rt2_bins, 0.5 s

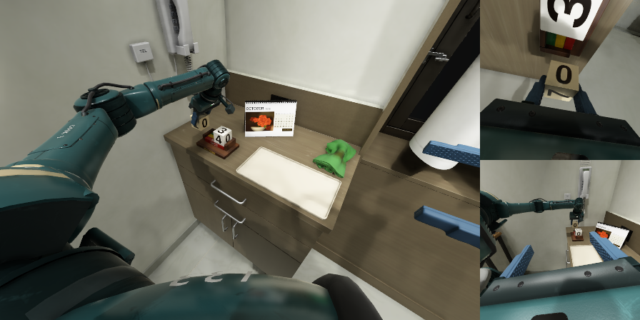R 358 -120 280, 16 98 -7, 97 -14 18, 110. L 583 454 106, 6 51 -86, -99 15 2, 49. Base. Head 27 43. Camera 104 38 457, 66 33 -68, 45 -89 0

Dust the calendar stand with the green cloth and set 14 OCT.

0 128 128 128 128 128 128 0 129 127 127 128 127 129 171 128 128 128 128 128
